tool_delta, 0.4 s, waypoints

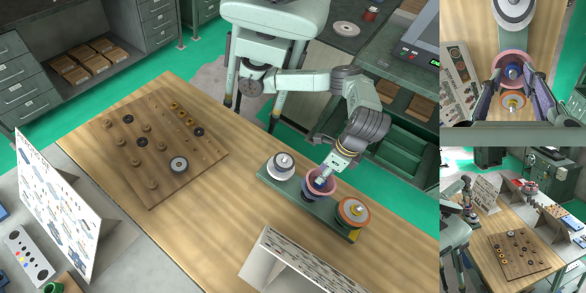R 358 649 352, 0 100 0, 64 0 77, 41. Base. Camera 835, 4 82 57, 100 -5 0

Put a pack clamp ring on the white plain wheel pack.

R658483486500500500521 B500500500
